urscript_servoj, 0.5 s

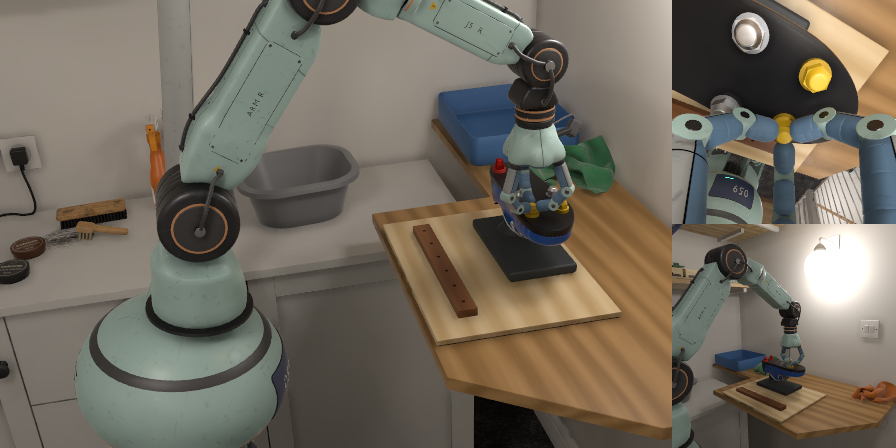R joints -10 21 94 -1 58 97, 498 84 1049, 1 0 -100, 6 -100 0, 11, tips 0 -14 132, 12 7 131, -12 7 132. Torso joints 291. Base. Camera 184 -1139 1690, 0 89 -46, 100 -4 -7
servoj([-0.1681, 0.3733, 1.6336, -0.0236, 1.0107, 1.6944])
rq_move(235)
set_thumb([0.000, -0.014, 0.132])
set_index([0.012, 0.007, 0.131])
set_middle([-0.012, 0.007, 0.132])
set_torso([0.291])
set_base([0.000, 0.000, 0.0000])

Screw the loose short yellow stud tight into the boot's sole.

servoj([-0.1691, 0.3727, 1.6323, -0.0273, 1.0157, 2.4600])
rq_move(236)
set_index([0.013, 0.008, 0.132])
set_base([0.000, 0.000, 0.0001])
